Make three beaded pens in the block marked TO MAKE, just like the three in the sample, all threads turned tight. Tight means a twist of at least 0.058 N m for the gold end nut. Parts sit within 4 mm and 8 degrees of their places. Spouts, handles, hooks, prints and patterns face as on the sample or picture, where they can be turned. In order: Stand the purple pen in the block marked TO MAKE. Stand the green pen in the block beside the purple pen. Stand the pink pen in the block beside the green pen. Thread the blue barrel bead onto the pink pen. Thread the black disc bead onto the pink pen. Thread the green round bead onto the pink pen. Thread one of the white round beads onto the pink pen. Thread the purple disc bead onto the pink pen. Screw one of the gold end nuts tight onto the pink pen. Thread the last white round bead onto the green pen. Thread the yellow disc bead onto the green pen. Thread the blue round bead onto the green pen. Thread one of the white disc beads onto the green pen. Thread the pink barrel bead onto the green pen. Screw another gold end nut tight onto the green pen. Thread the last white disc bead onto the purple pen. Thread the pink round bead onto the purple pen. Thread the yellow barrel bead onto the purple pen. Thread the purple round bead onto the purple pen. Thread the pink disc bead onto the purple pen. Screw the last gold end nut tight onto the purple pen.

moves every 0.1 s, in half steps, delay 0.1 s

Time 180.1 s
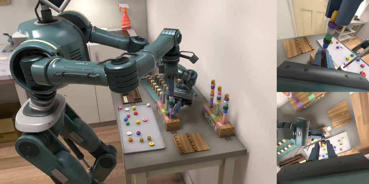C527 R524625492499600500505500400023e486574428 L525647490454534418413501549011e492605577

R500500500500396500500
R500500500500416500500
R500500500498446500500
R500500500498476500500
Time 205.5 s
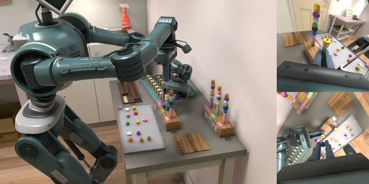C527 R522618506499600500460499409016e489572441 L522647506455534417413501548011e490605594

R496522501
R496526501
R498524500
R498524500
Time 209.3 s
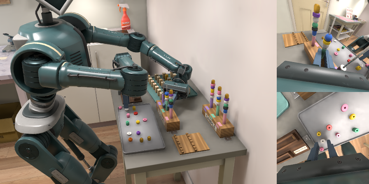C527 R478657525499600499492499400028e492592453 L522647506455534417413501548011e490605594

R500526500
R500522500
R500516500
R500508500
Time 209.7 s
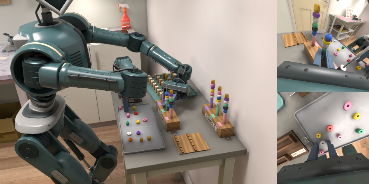C527 R477662525499600499492499400028e491594454 L522647506455534417413501548011e490605594

R500504500
hold
hold
R500500500500500500483
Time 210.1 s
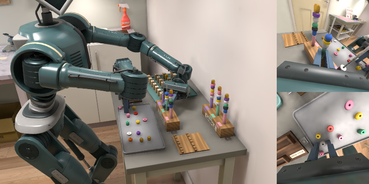C527 R477663525499600499492499400028e491595454 L522647506455534417413501548011e490605594

hold
hold
hold
R500498500
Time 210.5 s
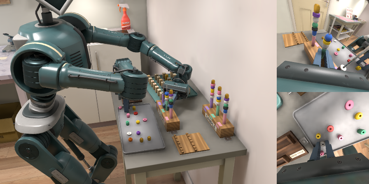C527 R477663525499600499492499400017e491595454 L522647506455534417413501548011e490605594

R500486500
R503472497500500500504
R513450486
R529432474
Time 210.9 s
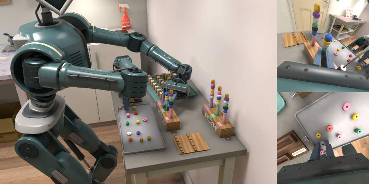C527 R478659525499600500492499400017e492593453 L522647506455534417413501548011e490605594

R547424466
R559426465500498500500
R569428464
R572432466
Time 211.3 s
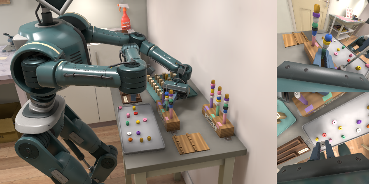C527 R488643518499600500493500400017e491584445 L522647506455534417413501548011e490605594

R577434469
R579436470
R582438472
R581442476
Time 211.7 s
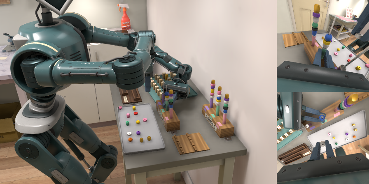C527 R505629511498600500493500400017e490577439 L522647506455534417412501548011e490605594

R573452480500498498500
R562460485
R545474491
R528484495
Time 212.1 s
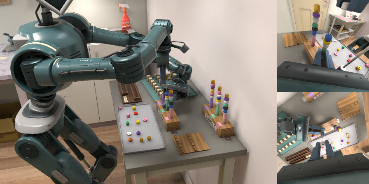C527 R519619507499600500494500400017e489573439 L522647506455534417412501548011e490605594

R514492499
R506496499
hold
R502500500
hold
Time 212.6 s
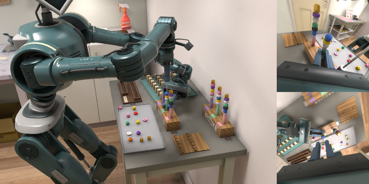C527 R522618507499600500494500400017e489571441 L522647506455534417413501548011e490605594

R500500500
R498502500
R498510500
R496518499
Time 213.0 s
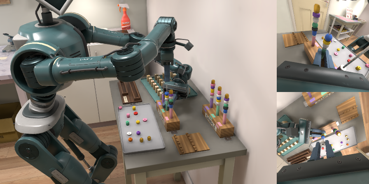C527 R522618507499600500494500400017e489571441 L522647506455534417413501548011e490605594

R496522499
R496522499
R498520500
R500520500
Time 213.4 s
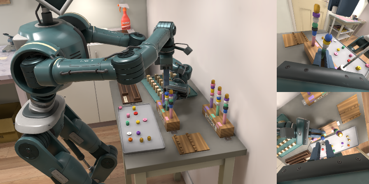C527 R521623506499600500493500400017e490574440 L522647506455534417413501548011e490605594

R500528502
R500534500
R500532500
R500526500
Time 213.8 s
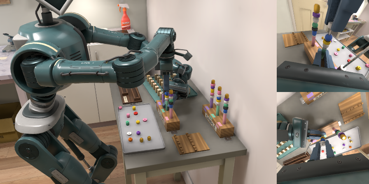C527 R521629507499600500493500400017e490576440 L522647506455534417413501548011e490605594

hold
R500504500
hold
hold
R500500500500500500510
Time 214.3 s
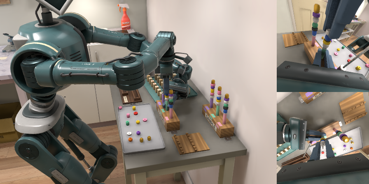C527 R521631507499600500493500400017e490578440 L522647506455534417413501548011e490605594

R500500500500500500509
hold
hold
R492498500
R478496501
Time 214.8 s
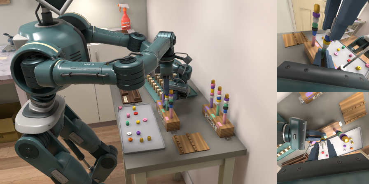C527 R521631507499600500493500400026e490578439 L522647506455534417413501548011e490605594

R461510508
R446538513
R432562517
R419568516500502502500
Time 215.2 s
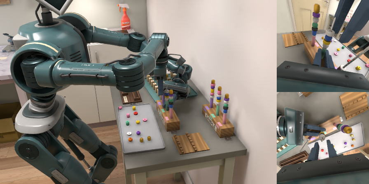C527 R514634508500600500494500400026e489580438 L522647506455534417413501548011e490605594

R410566512500502502497
R405562509500502500500e498528500
R409554506e499524504
R417546504
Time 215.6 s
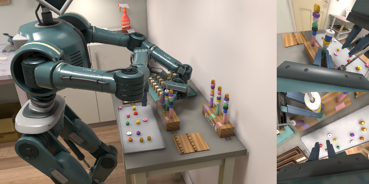C527 R495648511499600500492500400023e489587437 L522647506455534417413501548011e490605594

R435534502
R455520501
R473510500
R487506499
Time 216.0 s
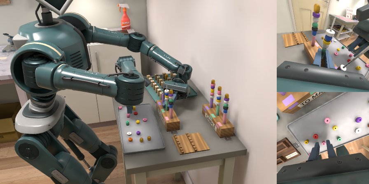C527 R481656512500600500492500400023e489591438 L522647506455534417413501548011e490605594

R494504500
hold
hold
hold
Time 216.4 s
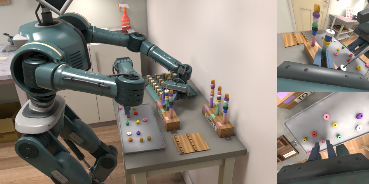C527 R479657512499600500492500400023e489592439 L522647506455534417412501548011e490605594

R500510500500502500500
R500522500
R500526500
R502522500
R500516500
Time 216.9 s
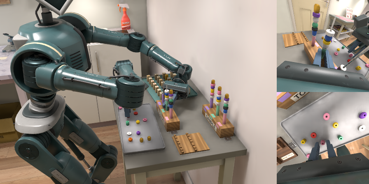C527 R479660512499600500491500400023e489594439 L522647506455534417413501548011e490605594

R500510500
hold
hold
R500500500500500500485
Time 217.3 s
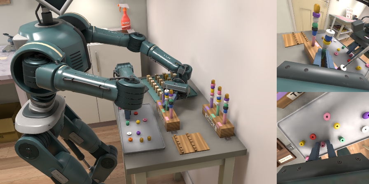C527 R479662511499600500491500400023e489595439 L522647506455534417413501548011e490605594

hold
hold
hold
R500498500
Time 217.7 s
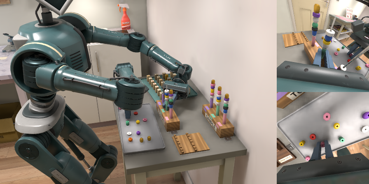C527 R479663511499600500491500400013e488595439 L522647506455534417413501548011e490605594

R500488500500500500495
R502472500500500500504
R511450495
R524434490
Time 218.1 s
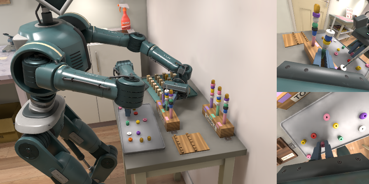C527 R480659511499600500491500400013e489593439 L522647506455534417413501548011e490605594

R544424487500498500500
R559422488
R567424489
R572430490
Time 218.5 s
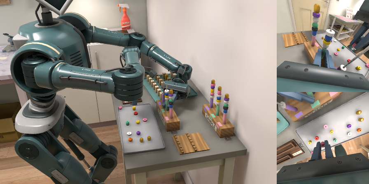C527 R489643509499600500492500400013e488585435 L522647506455534417413501548011e490605594

R576432491
R577434493500498500500
R579438495
R580442497
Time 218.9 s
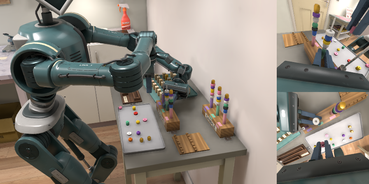C527 R505628507499600500493500400013e488577435 L522647506455534417412501548011e490605594

R572452499
R558462500
R539478499
R524486498
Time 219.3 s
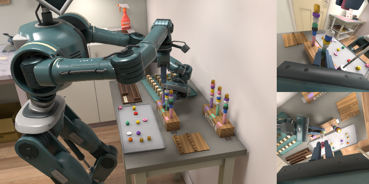C527 R519619507499600500493500400013e489573439 L522647506455534417413501548011e490605594

R512492499
R506496500
hold
hold
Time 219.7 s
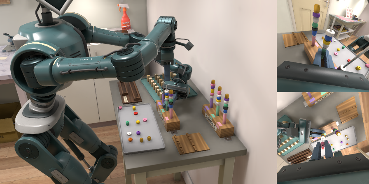C527 R522618507499600500493500400013e489572441 L522647506455534417413501548011e490605594

hold
R498512500
R496522501
R496526501
R498524500
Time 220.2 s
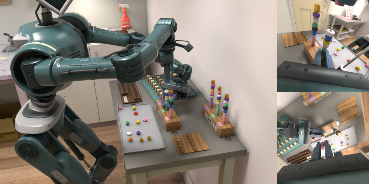C527 R522620507499600500493500400013e490573440 L522647506455534417413501548011e490605594

R498524499
R498526499
R500528500
R500528502
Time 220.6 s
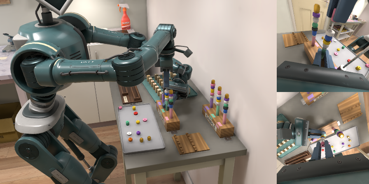C527 R521625506499600500493500400013e490575440 L522647506455534417413501548011e490605594

R500518500
R500506500
hold
hold
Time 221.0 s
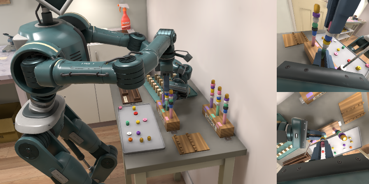C527 R521629507499600500493500400013e490577440 L522647506455534417413501548011e490605594

hold
R500500500500500500510
hold
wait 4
R498498500
